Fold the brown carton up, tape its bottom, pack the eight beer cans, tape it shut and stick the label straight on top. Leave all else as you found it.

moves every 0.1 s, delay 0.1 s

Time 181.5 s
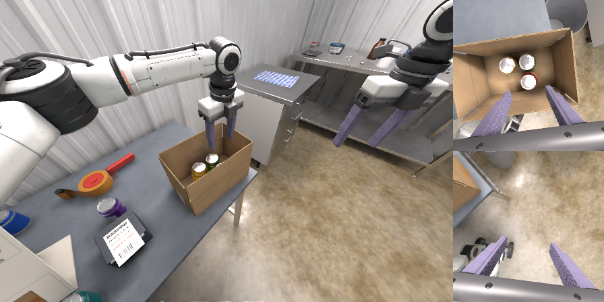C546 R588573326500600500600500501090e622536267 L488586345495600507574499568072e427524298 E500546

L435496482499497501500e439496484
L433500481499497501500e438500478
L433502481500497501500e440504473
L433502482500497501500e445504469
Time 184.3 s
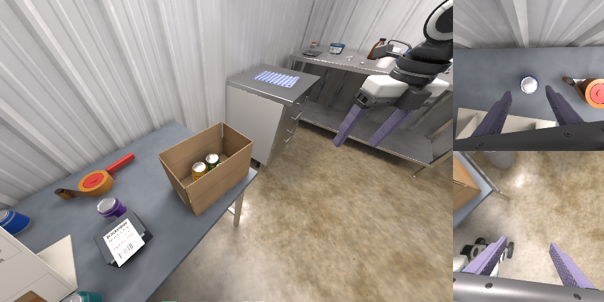C546 R588573326500600500600500501090e623536267 L307607294487599508554500584072e361537229 E500546

L501526501
hold
L501499501500499500500
hold
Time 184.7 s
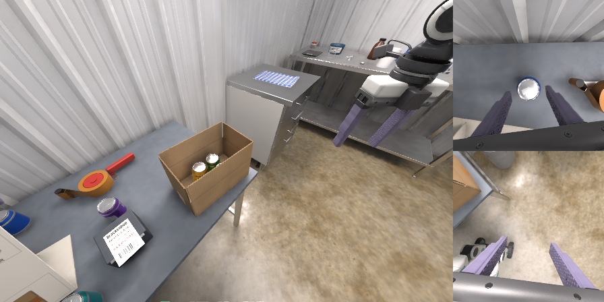C546 R588573326500600500600500501090e623536267 L307617294487599508554500584072e361538230 E500546

hold
L499514499500500500518
L499528498
L499529499
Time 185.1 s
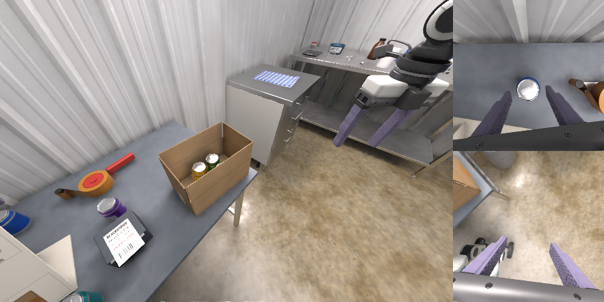C546 R588573326500600500600500501090e623536267 L307621294487599508553500585072e361539231 E500546

L499522500
L500518500
L500517500
L500511500
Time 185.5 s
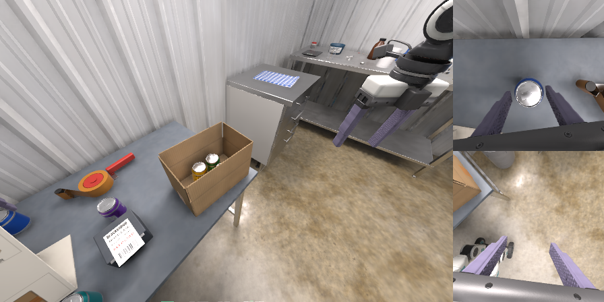C546 R588573326500600500600500501090e623536267 L307632294487599508553500585090e362541234 E500546

L500504500
hold
hold
L500500500
hold
hold
L500500500500500500468
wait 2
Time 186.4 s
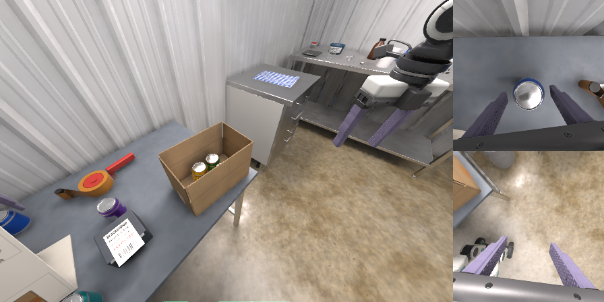C546 R588573326500600500600500501090e623536267 L307633294487599508553500585090e362541234 E500546

hold
hold
hold
L500485500
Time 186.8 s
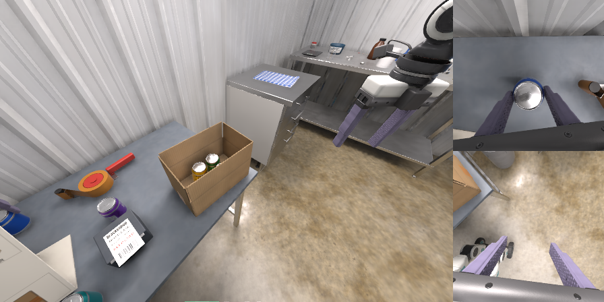C546 R588573326500600500600500501090e623536267 L307633294487599508553500585065e362541234 E500546

L500458500
L500438500501500500490
L501432500
L500433500
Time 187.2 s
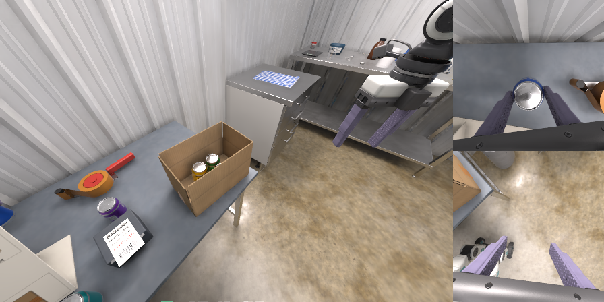C546 R588573326500600500600500501090e623536267 L307610294487599509553500585065e361537228 E500546

L500434500
L507436502500501500500
L518439505
L533451508500501500500
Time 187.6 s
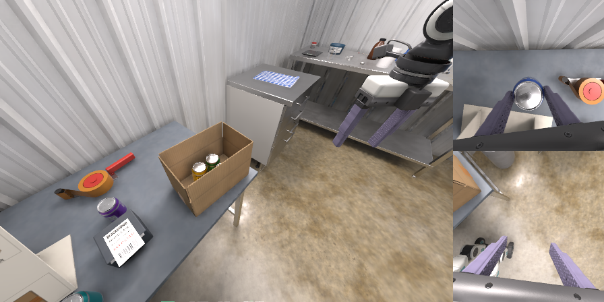C546 R588573326500600500600500501090e623536267 L312580295487599509554500584065e361535229 E500546

L549467512500502500500
L559483513499503500500
L564494514500504499500
L566500515500503499500
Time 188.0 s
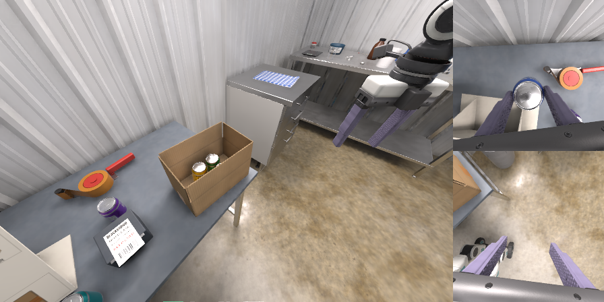C546 R588573326500600500600500501090e623536267 L334573300486599509557500582065e361535226 E500546

L567501515500503499500
L567501515500504499500
L567501515
L567501515499503498500
